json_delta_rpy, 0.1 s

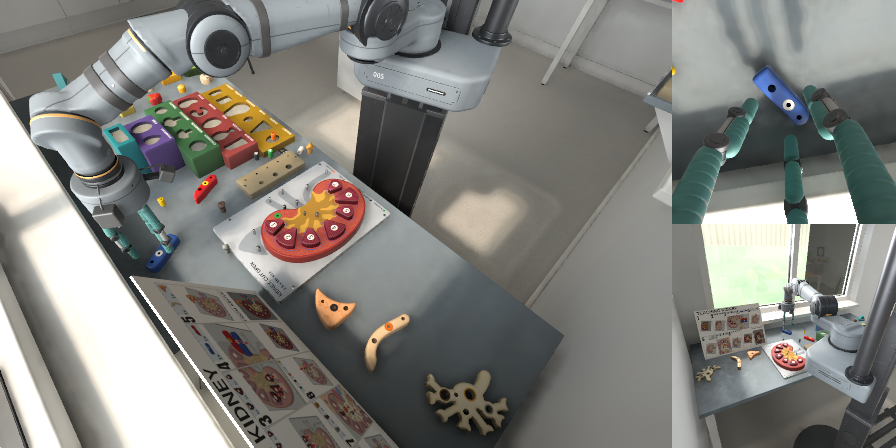R 644 -315 44, 0 1 -100, -16 99 1, 60. Base. Camera 850 178 653, -56 -22 -80, -43 90 4

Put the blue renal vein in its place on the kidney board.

{"arm": {"position": {"x": -0.2, "y": -0.1, "z": -8.5}, "rotation": {"roll": 0.0, "pitch": 0.0, "yaw": -0.2}}}
